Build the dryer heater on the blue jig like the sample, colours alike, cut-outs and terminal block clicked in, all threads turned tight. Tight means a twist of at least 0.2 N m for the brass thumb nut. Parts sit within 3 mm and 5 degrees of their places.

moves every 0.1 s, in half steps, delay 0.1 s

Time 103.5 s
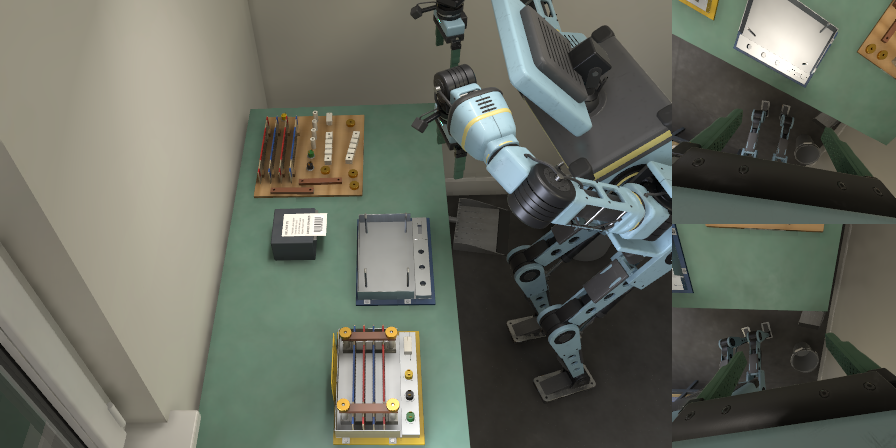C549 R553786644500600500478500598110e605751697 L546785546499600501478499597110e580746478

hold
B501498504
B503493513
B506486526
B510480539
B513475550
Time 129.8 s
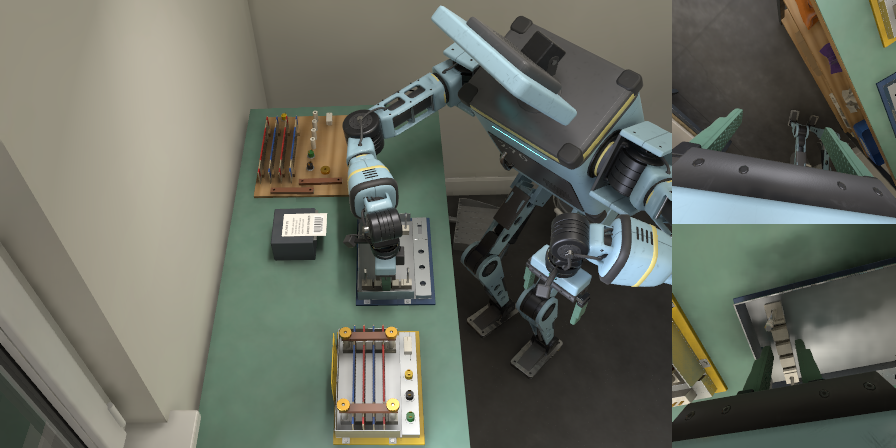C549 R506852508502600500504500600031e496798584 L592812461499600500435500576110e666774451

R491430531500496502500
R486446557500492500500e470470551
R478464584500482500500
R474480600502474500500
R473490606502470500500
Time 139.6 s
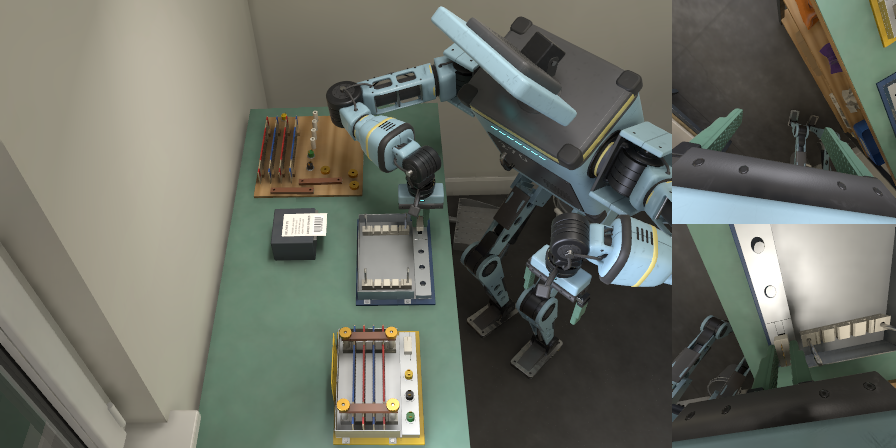C549 R529849550501600500400501505017e485797613 L592812461499600500435500576110e666774451

R500518502502498500500
R500520502
R500514500500500500500
hold
hold
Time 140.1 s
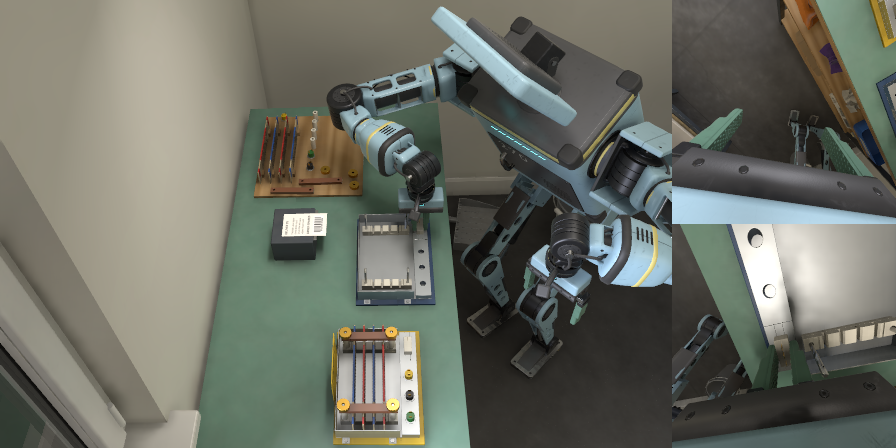C549 R529853550501600501400501504017e485799613 L592812461499600500435500576110e666774451

R500510500
R500516500
R500520500
R500526500
R500526500
R500528500
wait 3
R500516500
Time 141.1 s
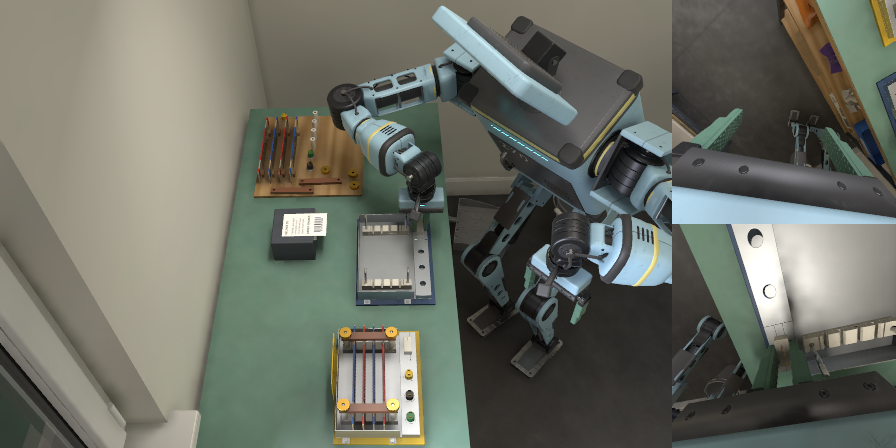C549 R530853550500600500400500504017e485800613 L592812462499600500435500576110e666774451

R500506500
R500500500
R500498500
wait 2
R500498500500500500510
R500498500500500500509
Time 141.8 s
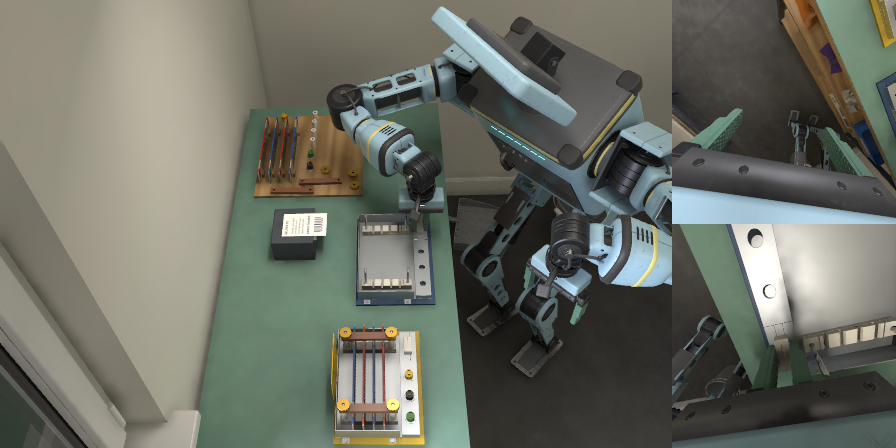C549 R530853550500600500400500504017e485800613 L592812461499600500435500576110e666774451

hold
hold
hold
hold
R500484500
R500462500e498474499
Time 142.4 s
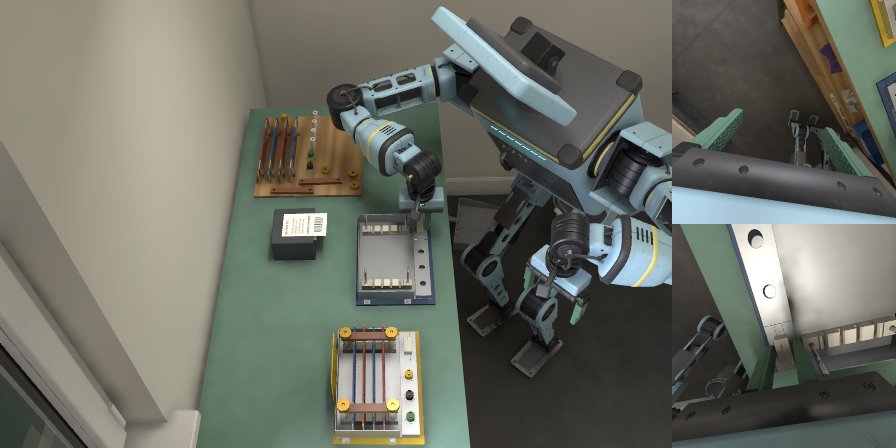C549 R529853550500600500400500504026e485800613 L592812461499600500435500576110e666774451

R500438500e497458497
R499422502
R490422509
R475434517502500500507
R451454535502498500500
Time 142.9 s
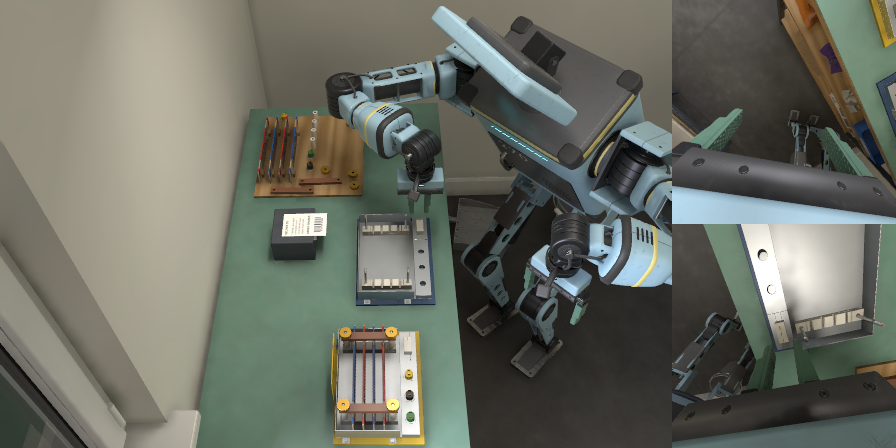C549 R528835551500600500400500504026e484790613 L592812461499600500435500576110e666774451

R431470553
R420486566500496500500
R418498568500494500500
R419504570500494500500e511500607
R419506570500494500500
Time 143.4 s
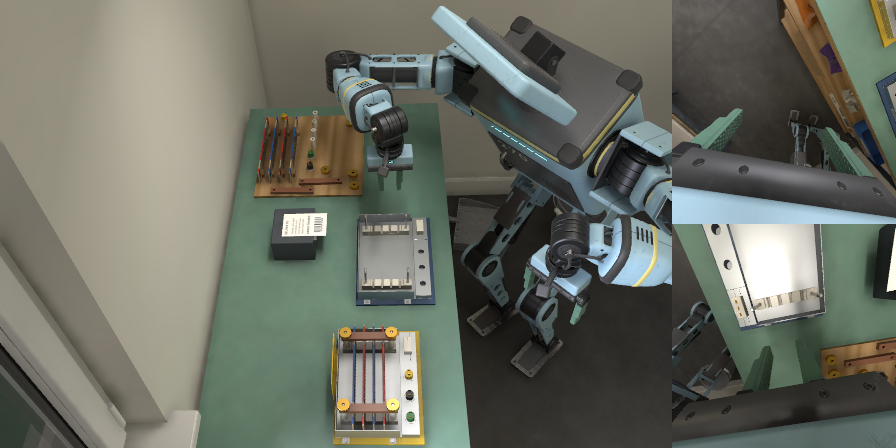C549 R509829567501600500400501500033e484788636 L591812461499600500435499576110e666774451

R421506572
R422506574502496501500
R424506575502494501500
R425506577500494500500
R427506578500494500500
